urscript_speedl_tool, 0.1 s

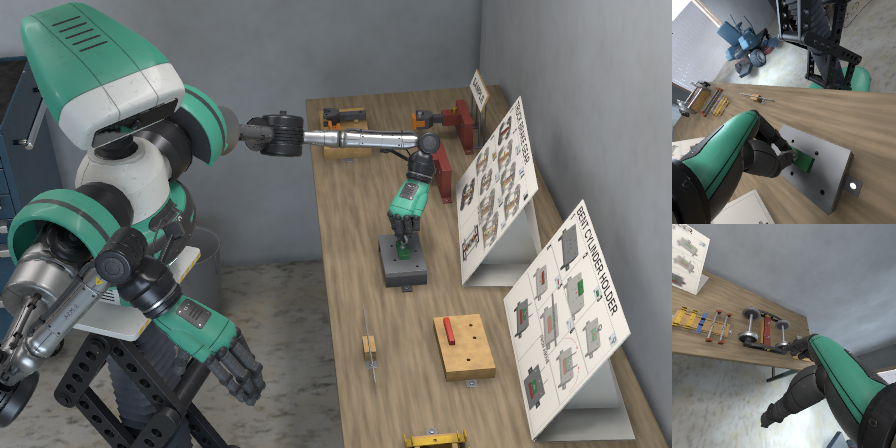R -203 938 1004, 0 100 0, 94 0 -34, 96, tips 15 -12 123, 21 106 124, 4 106 125, -13 107 122, -28 104 102. L 92 1337 1874, 1 100 0, 53 -1 85, 0, tips 15 -39 124, 18 -50 125, 6 -45 62, -10 -42 56, -22 -42 51. Base. Camera 1425, -3 57 82, 100 4 0

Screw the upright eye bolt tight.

speedl(in_tool([0.000, 0.000, 0.000, 0.00, 0.00, 0.00]), a=5) # right
rq_move(0) # right
set_thumb([0.000, 0.000, 0.000]) # right
set_index([0.000, 0.000, 0.000]) # right
set_middle([0.000, 0.000, 0.000]) # right
set_ring([0.000, 0.000, 0.000]) # right
set_little([0.000, 0.000, 0.000]) # right
speedl(in_tool([0.000, -0.005, -0.002, -0.06, 0.04, -1.93]), a=5) # left
rq_move(255) # left
set_thumb([-0.001, 0.018, 0.006]) # left
set_index([0.000, 0.000, 0.000]) # left
set_middle([0.000, 0.000, 0.000]) # left
set_ring([0.000, 0.000, 0.000]) # left
set_little([0.000, 0.000, 0.000]) # left
set_base([0.000, 0.000, 0.00])
